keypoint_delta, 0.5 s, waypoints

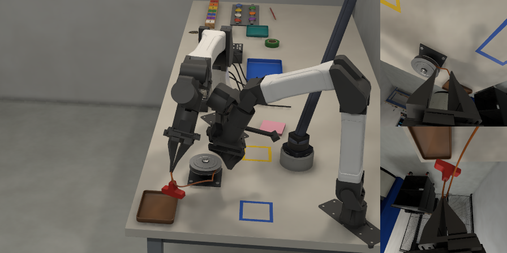R -38 873 1345, -23 77 -60, 97 25 -6, 2. L 120 948 1492, -36 92 16, 7 20 -98, 30. Camera 1037, 0 49 87, 100 -1 0

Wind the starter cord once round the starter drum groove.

R416512507491504514481501508 L529437441491496496486496496
